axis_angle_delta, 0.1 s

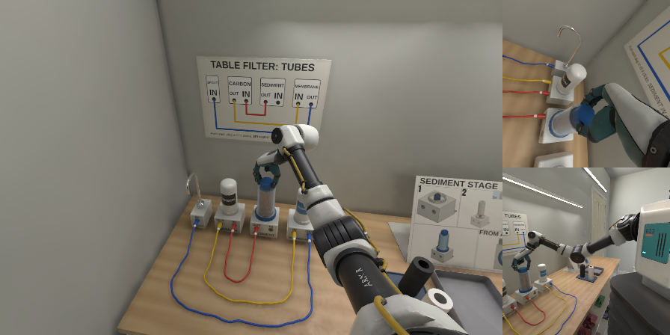R 573 -487 227, 0 -1 -100, 94 33 -1, 35, tips 14 22 124, 25 71 125, 6 73 125, -9 41 57, -21 40 52. Base. Head -36 33. Camera 66 -57 725, 68 -49 -55, -58 -81 0

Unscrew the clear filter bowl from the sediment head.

position: 0.1 -0.2 0.1; rotation: 0.00 0.00 1.00 18.0; gripper: 2.0; thumb: 0.4 4.2 -1.8; index: -0.3 -2.3 -0.7; middle: -0.1 -2.1 -0.8; ring: -0.1 0.1 -0.1; little: 0.0 0.1 -0.1
base: 0.0 0.0 0.0
